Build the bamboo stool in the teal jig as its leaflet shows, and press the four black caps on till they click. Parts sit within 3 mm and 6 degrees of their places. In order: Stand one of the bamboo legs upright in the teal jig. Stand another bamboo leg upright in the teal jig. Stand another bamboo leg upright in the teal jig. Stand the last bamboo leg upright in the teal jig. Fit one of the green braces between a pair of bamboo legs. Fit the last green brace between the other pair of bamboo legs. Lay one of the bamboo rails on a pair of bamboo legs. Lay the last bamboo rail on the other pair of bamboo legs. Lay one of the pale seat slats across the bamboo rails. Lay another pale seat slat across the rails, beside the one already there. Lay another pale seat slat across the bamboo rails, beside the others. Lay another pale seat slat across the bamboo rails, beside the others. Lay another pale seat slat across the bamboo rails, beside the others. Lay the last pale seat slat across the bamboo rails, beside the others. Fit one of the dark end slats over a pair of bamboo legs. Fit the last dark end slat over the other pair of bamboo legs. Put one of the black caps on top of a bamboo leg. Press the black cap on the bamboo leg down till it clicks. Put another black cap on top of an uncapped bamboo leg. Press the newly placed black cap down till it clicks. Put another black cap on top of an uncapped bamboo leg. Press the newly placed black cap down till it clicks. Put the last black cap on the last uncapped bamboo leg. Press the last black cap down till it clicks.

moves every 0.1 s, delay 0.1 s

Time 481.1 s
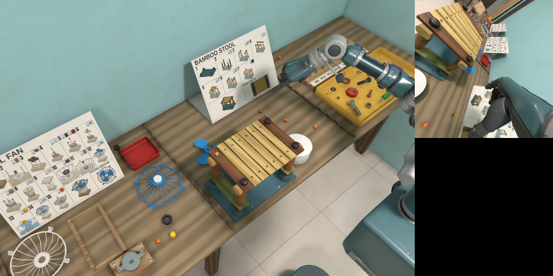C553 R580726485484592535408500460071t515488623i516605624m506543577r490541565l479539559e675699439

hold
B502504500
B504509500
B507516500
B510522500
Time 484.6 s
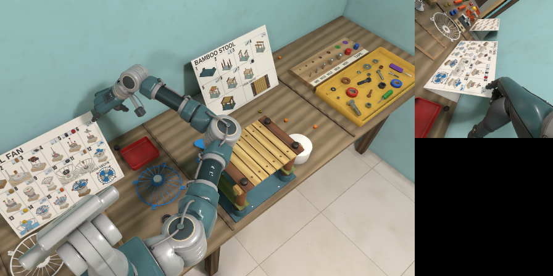C553 R416726447484592535409500460072t515488623i516605624m507543574r490541565l479539559e512699402

hold
hold
hold
R501500504t500504501i499497501
R504501511t500509501i499491501
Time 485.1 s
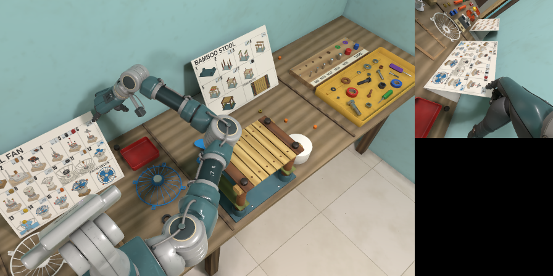C553 R417726447484592535409500460072t515488623i516605624m507543574r490541565l479539559e512699402

R507508517501499500500t500511501i500489501
R507516519t500513500i500488500
R506528517501499501500t500512500i500488500
R504538512502499501500t500513500i500487500
R503548506t500514500i500487500
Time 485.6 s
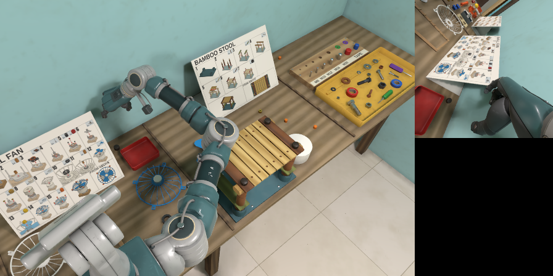C553 R420735457483592536409500458045t515505624i515587625m507543574r490541565l479539559e510702402

R501553501502499500500t500513500i500488500e501518497
R498555499t500511500i500493500
R495554499t500503500i500495500
R489552501501500501500t500501500i500497500
R483548503t500498500i500499500
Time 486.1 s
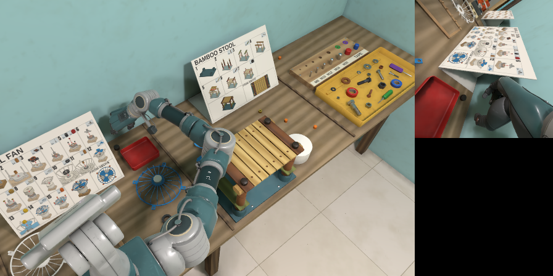C553 R419764458483591538410501457023t515520624i515573625m507543574r490541565l479539559e510713401

R478541503t500504499i500495499m500500499
R477533503t500501500i500499500m499500500e470514500
R483523502t500502500i500498500
R489513501t500506499i501495499m500500499r500500499l500500499
R495506499501500500500t500501500i500499500m500500501r500500501l500500501
